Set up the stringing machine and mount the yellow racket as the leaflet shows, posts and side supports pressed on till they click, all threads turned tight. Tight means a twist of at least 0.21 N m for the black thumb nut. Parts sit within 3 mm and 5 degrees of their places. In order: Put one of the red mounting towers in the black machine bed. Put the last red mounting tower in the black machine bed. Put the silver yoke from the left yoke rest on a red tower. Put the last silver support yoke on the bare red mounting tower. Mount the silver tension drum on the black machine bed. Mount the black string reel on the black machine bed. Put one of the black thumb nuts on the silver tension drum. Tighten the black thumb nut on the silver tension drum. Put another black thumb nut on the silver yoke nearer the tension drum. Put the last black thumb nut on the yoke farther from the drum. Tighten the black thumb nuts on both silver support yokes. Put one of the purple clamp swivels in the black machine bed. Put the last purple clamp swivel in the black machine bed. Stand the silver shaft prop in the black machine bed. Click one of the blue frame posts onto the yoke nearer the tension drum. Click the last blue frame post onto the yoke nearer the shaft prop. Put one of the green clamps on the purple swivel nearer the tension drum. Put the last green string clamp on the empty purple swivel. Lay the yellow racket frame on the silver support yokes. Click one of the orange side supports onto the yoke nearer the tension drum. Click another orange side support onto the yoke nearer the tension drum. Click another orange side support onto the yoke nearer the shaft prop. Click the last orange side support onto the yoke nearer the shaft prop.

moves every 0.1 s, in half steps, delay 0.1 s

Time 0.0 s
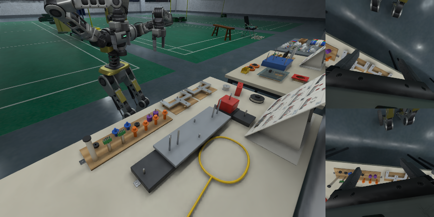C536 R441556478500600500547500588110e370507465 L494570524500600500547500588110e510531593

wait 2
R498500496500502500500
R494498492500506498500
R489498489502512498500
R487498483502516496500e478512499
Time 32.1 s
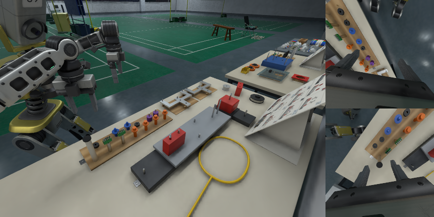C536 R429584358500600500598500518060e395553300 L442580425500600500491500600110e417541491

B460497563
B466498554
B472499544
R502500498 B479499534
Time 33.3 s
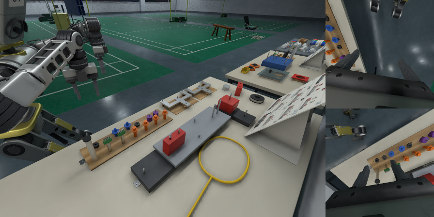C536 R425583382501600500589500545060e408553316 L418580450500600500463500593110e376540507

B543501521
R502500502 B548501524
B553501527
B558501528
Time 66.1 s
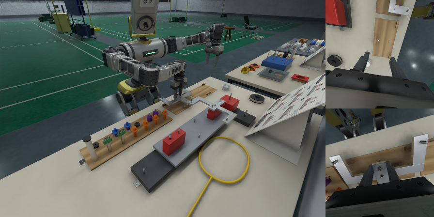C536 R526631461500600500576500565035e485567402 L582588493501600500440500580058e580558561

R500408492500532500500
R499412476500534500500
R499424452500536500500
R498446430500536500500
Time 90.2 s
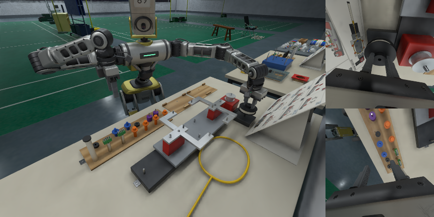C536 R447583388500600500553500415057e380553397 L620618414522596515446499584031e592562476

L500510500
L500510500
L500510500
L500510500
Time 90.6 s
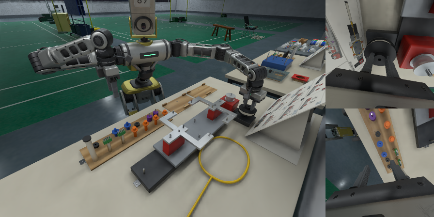C536 R447583388500600500553500415057e380553397 L620620414522596515446499584031e592563476

L500510500
L500510500
L500512500
L500512500
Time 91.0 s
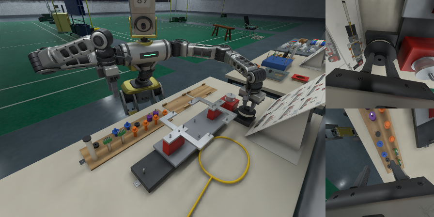C536 R447583388500600500553500415057e380553397 L620623414522596515446500584031e591565476

L498510500
L498510500
L500510500
L500510500
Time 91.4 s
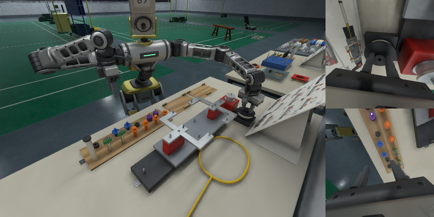C536 R447583388500600500553500415057e380553397 L619625414522596515446499584031e591565476

L500510500
L500510500
L500508500
hold
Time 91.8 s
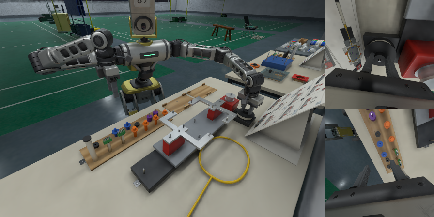C536 R447583388500600500553500415057e380553397 L620628414522596515446500584031e591566476

hold
L500502500500500500523
hold
L500502502
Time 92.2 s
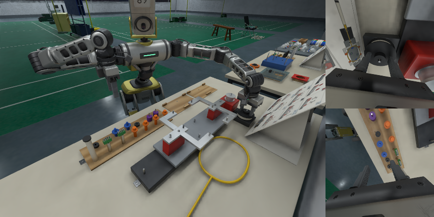C536 R447583388500600500553500415057e380553397 L620628414522597514446500584054e591567476

hold
L500496500
L500472500500502500500
L496442502498504502500
L484420509496510506500
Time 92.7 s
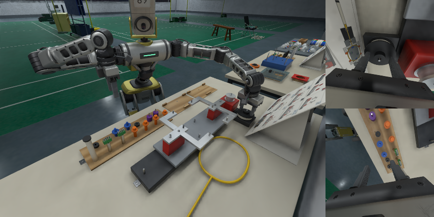C536 R447583388500600501553500415057e380553397 L620626414522596514447500585054e592565477

L471412518496514508500
L452420531496516508500
L436436543497516510500e515470563
L427450550497516510500e513478563
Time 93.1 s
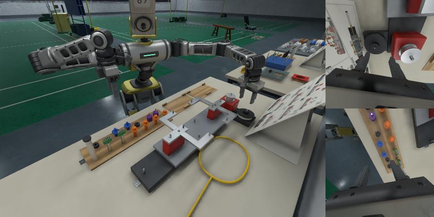C536 R447583388500600501553500415057e380553397 L613608418518598509455500589054e594559485

L419458554497516510500
L417462556497516510500
L417462556499516510500
L417462556499516512500
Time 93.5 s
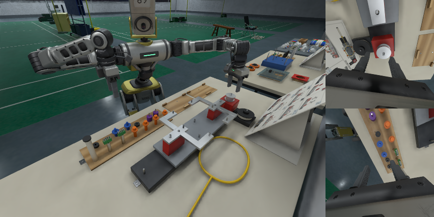C536 R447583388500600501553500415057e380553397 L594596432512599503468501595054e597555501

L415464557499516512500
L417464554499516512500
L421464552499516510500
L432468546501514510500
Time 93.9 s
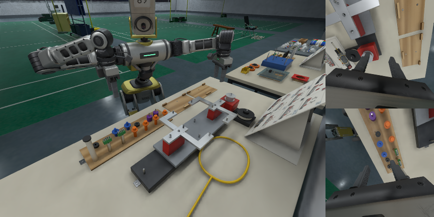C536 R447583388500600501553500415057e380553397 L575588444505600500481501598054e597554509

L450476535500510508500
L473488517
L490498505
hold
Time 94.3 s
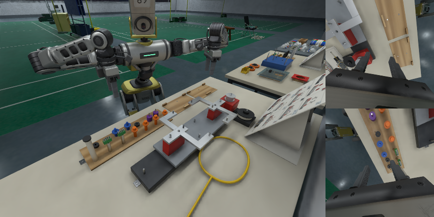C536 R447583388500600501553500415057e380553397 L567583450501600499487501599054e597553511

hold
B499500499
L500500500 B492500494
B480500483
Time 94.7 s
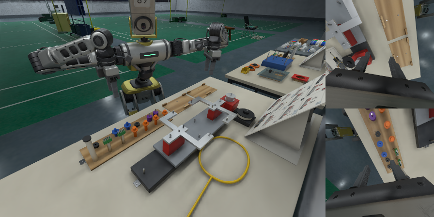C536 R447583388500600501553500415057e380553398 L566584450501600500487500599054e597553511

B466501471
B455502461
L498498500 B446502455
R498500502 L498500500500502500500 B442502451
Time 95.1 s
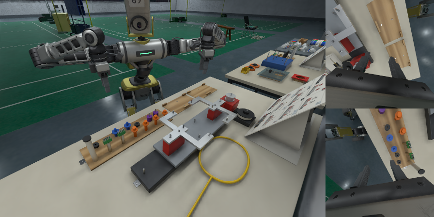C536 R430583406500600501544501410057e361553427 L555584456500600500497500600054e590553513

B441503450
L500500500 B444503452
B451502457
L502500498 B461501465
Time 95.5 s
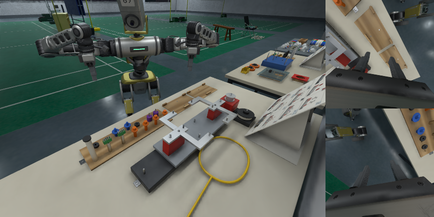C536 R407583437500600500530500405057e342553467 L538584467501600500513500599054e582553518

B472501476
B486501488
R504500498 L504502500 B501500493
L502502498 B516499485
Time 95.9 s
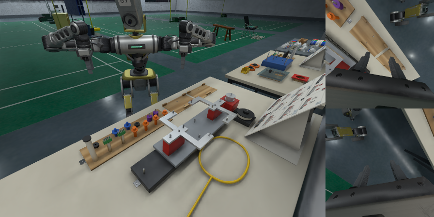C536 R399583451500600500524500403057e338553480 L532583472501600500519500598054e580553519

B530499470
R498502496 B542499456
L500502496 B551498446
R498500498 B556497439
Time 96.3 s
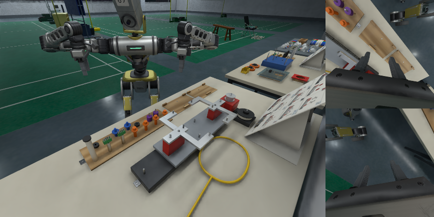C536 R391583442500600500514500401057e333553477 L526583449500600500529500596054e578553485

L498500498 B558496437
R498500502 B556496439
B551497445
B542498455
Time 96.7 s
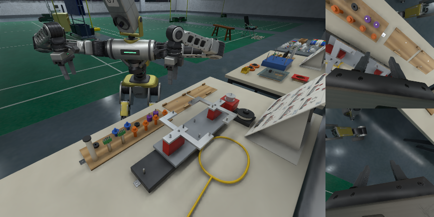C536 R375583429500600500495500400057e324553476 L508584411500600500547500588054e567553438

B530499467
R502500502 B516500481
R502498502 L502498504
R502498500
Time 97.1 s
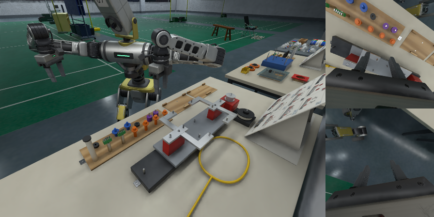C536 R367584425501600501486501401057e321553476 L498584395501600500554500584054e561553422

hold
hold
L500500500500498500500
hold
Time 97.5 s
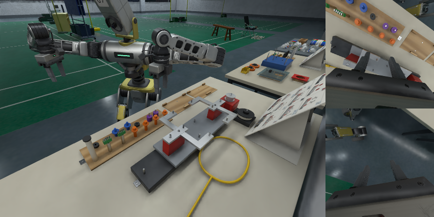C536 R367583425500600500486500401057e322553475 L499584396500600500554500584054e561553422

hold
hold
L475514489500508500492
L451528477500516500500
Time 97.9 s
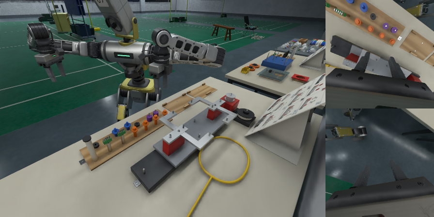C536 R367583425500600500486500401057e322553475 L498584396500600500554500584052e561553422

L432536468500522500500
L420542462500526500500
L416546460500528500500
L414548461500528500500
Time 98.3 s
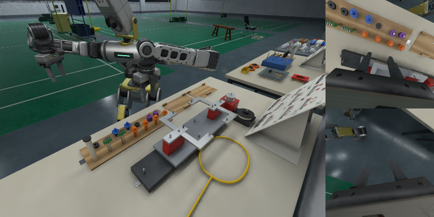C536 R367583425500600500486500401057e322553475 L480594387501600500570499571046e547554408

L414548461498530502500
L414546461498530502500e428512458
L414546461500528500500e424512462
L414546461500528500500e418514466
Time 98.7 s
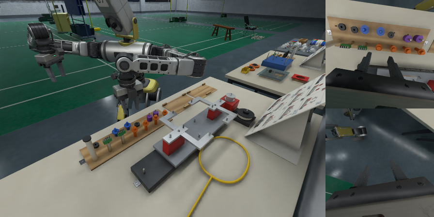C536 R367583425500600500486500401057e322553475 L461604379501600500584499554046e529557398

L414546461498528502500
L416546460498528502500
L416546458498528500500
L414548459500528500500
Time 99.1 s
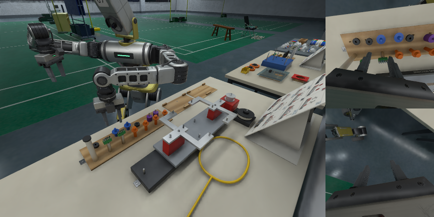C536 R367583425500600500486500401057e322553475 L444613371500600500593499537046e515561393

L416548460500528502500
L422548462498528502500
L444548473498522500500
L467544484498514500500
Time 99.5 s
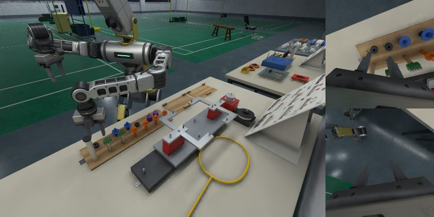C536 R367583425500600500486500401057e322553475 L426624363500600501599500517046e494566393

L485528491
hold
hold
hold
L500518500
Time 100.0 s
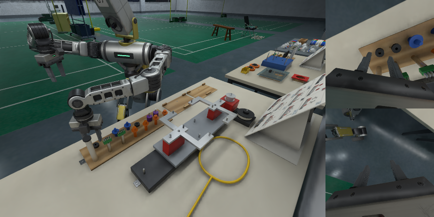C536 R367583425500600500486500401057e322553475 L423629362500600500599500513046e488569394

L500538500500500502500
L500544500
L500538500
L498522500
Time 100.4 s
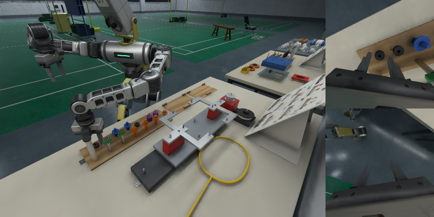C536 R367583425500600500486500401057e322553475 L423636362500600500599500513046e488573394

hold
hold
hold
L502500500500500500460
L500500500500500500460
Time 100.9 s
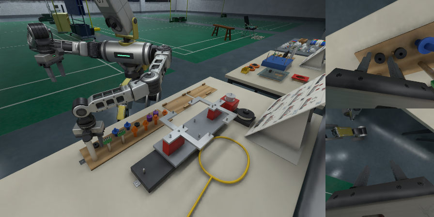C536 R367583425500600500486500401057e322553475 L423638362499600500599501513045e487574394

L500500500500500500460
L500500500500500500490
L500500500500500500490
L500498500500500500490
L500486500
L502468500
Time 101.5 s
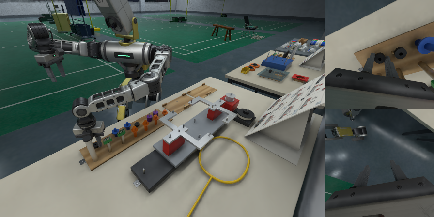C536 R367583425500600500486500401057e322553475 L423638362499600500599501513029e487573394

L516454507500496500500
L537448518500490500500
L558448527500484500500
L572448532502482500500
